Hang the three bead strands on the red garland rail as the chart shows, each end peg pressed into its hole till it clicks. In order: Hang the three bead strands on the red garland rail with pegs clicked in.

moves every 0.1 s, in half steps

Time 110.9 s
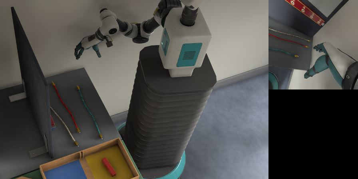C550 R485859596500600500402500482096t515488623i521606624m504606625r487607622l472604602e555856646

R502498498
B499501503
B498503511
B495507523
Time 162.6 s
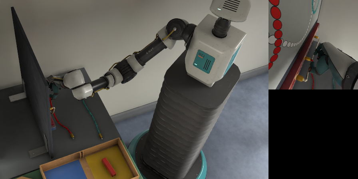C550 R443856526465590475457509590016t516526607i517568608m507544568r490541560l478540554e533840558

Rm500500506r500498504l500500504
Ri500499500m500499505r500498503l501499504
R502496502r500498503
R510500503500492500500r500500502l501499503
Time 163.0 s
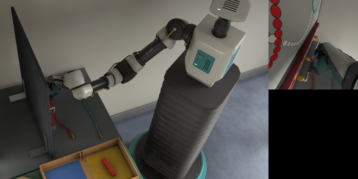C550 R443857526466590475457509590014t517526607i517567608m507543574r490539564l479539558e533840558

R523506505502478502500
R537520505502462502500r500501501l500500501
R547534504504448503500r500500501
R553550503503440504500
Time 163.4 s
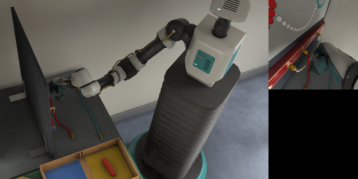C550 R449861527471591469438507578014t517526607i517567608m507543574r490540565l479539560e537847569

R554562499502436502500
R552568495502436502500
R547570492502436500500
R541570488502436500500
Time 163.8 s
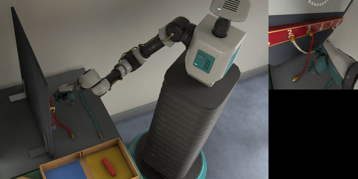C550 R460876525488591461408505540014t517526607i517567608m507543574r490540566l479539560e544852589

R534568485500436502500
R530568484500434502500
R526570482500434502500
R524568483500436502500
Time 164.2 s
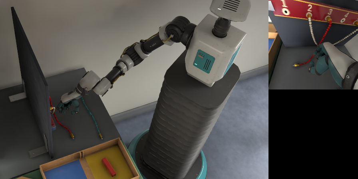C550 R467890522505592460400503496014t517526607i517567608m507543574r490540566l479539560e547852599

R522568483499438504500
R520562485497442504500
R517554488497452504500
R511536490498466502500
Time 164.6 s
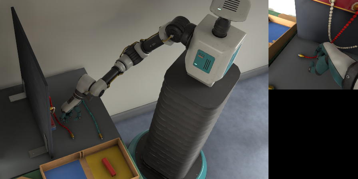C550 R471903519517591463408500460014t517526607i517567608m507543574r490540566l479539560e547852600

R507516495
R504500497500494500500
hold
hold
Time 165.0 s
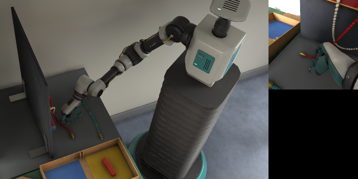C550 R472904519518591464410500456014t517526607i517567608m507543574r490540566l479539560e546851600

R501506476500498502500
R500516454500496502500
R502528441500494500500
R503534447500494500500
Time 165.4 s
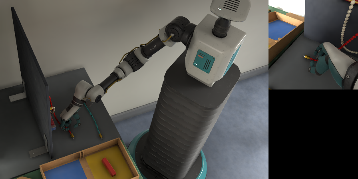C550 R471908511519591464412500453014t517526607i517567608m507543574r490540566l479539560e547854591

R505534463
R503526479
R503518492
R503512496
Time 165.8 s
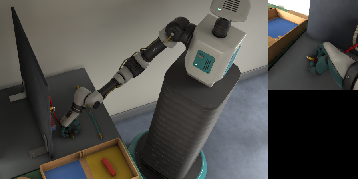C550 R472914507519591464412500452014t517526607i517567608m507543574r490540566l479539560e548855583

hold
hold
hold
R502498500t501505500i501495500
hold
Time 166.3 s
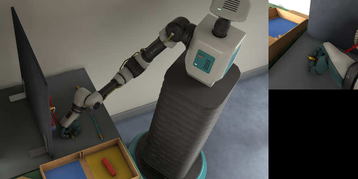C550 R472915506519591464412500452011t517529607i518565608m507543574r490540566l479539560e548855582

Rt500504500i500495500
Rt500502500i501495500
Ri501495500
Rt500502500i501495500
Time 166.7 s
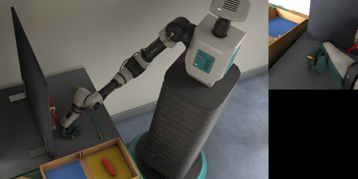C550 R472915506519591464412500452004t518532607i519559608m507543574r490540566l479539560e548855582

Rt500503500i500495500
Rt500500499i500499499
Rt501504497i501495496m500500499r500501499l500500499
Rt501509495i502491494m500500497r500500497l500500497
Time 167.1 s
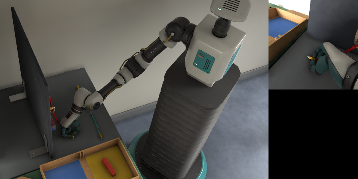C550 R472915506519591464412500452002t518533606i519557607m507543573r490540565l479539559e548855582

Rt501512494i502489494l501500497
Rm500500497r500500497
Rt501512495i502487493m500500497r500500497l501501497
Rm500500497
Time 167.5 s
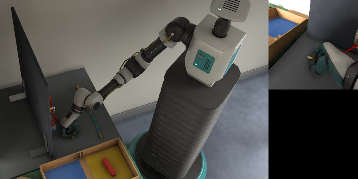C550 R472915506519591464412500452001t518534606i519557608m507543569r491540561l479540555e548855582

Rm500500497r500500497l500500498
Rm500500497r500500497l500500498
R506490501500506500500
R515476504502516498500m500500497r499501498l500501498
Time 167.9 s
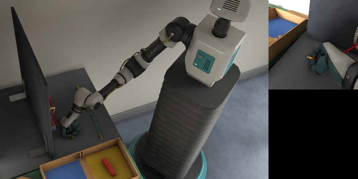C550 R472914506519591464411500455001t517534606i519557608m507543566r491540558l479540553e548855582

R521460505501528496500
R523448505501540496500
R518436502501550496500m500501499r500501499l500501499
R507426495501558496500
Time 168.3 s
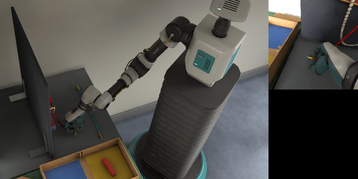C550 R475904507511591461402504482001t517534606i519557608m507544563r490541557l478541551e554858585

R496420488501562494500
R491420481503564494500m500501499r500502499
R491420481501564496500
R491422481500564498500
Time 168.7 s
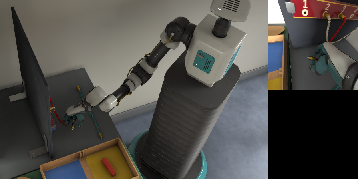C550 R473889504496591459403507525002t517534606i519557608m507545562r490543556l478541551e557860574

R490420483500564498500
R486420484500564498500
R481420480501564496500
R474422475503562494500
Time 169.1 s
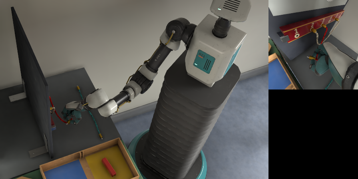C550 R469874501481591464423509563002t517534606i519557608m507545562r490543556l478541551e555855557

R472428473503560496500
R474440475502554498500
R481456480498546502500
R482462486497538508500
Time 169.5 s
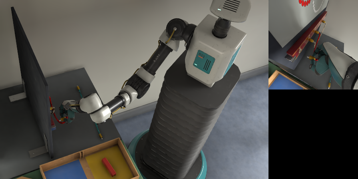C550 R463863497470591473450509586002t517534606i519557608m507545562r490543556l478541551e549843539

R489474491497528508500
hold
R502494498500504502500
R502496500
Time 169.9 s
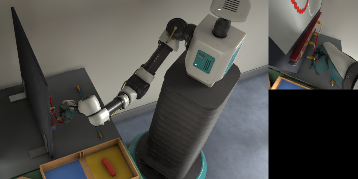C550 R462861496465590475458508590002t517534606i519557608m507545562r490543556l478541551e548840536

hold
hold
hold
hold
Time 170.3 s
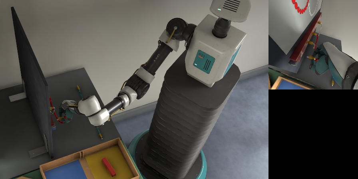C550 R461861496465590475458508590002t517534606i519557608m507545562r490543556l478541551e548840535

hold
hold
R491500495498508502500
R483504490498512502500
R478502489498512502500
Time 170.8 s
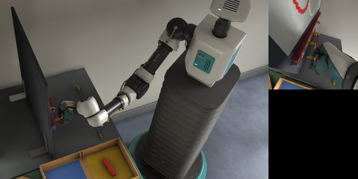C550 R459862495463590476462509592002t517534606i519557608m507545562r490543556l478541551e546837534

R485498492
R491496495
R496496497
R496496499
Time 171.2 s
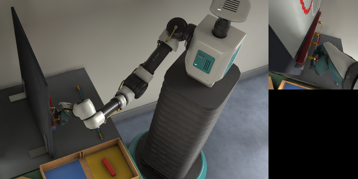C550 R457863494462590477464509593002t517534606i519557608m507545562r490543556l478541551e545834532

R498494498
hold
R500494498
hold
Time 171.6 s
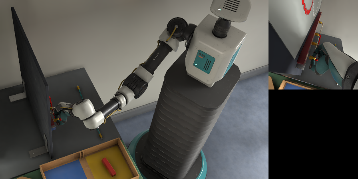C550 R456862494462590477464509593002t517534606i519556608m507545562r490543556l478541551e544833532

hold
Rt503511494i502487491
hold
hold
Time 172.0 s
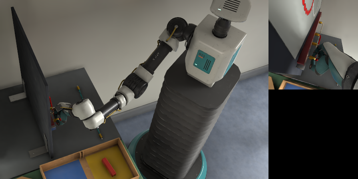C550 R456862494462590477464509593002t517534606i520556608m507545562r490543556l478541551e544833531

R502492498
R502490498
hold
hold
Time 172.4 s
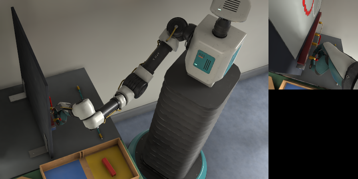C550 R456862493462590477464509593002t517534606i520556608m507545562r490543556l478541551e544833531

R502492498
hold
hold
hold
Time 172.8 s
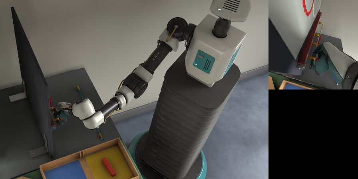C550 R456862493462590477464509593002t517534606i520556608m507545562r490543556l478541551e544833531

hold
hold
R500494498t503514493i502485490m500500501
R497494496t504519489i503481485
R496496497t504520489i504480485
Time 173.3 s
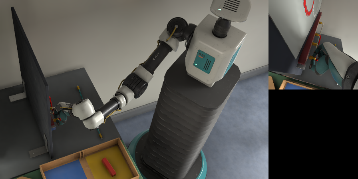C550 R456862493462590477464509593002t517534606i519556608m507545563r490543556l478541551e544833531

R495496495t505521488i505479485
R493496495
R493494495
R491494495
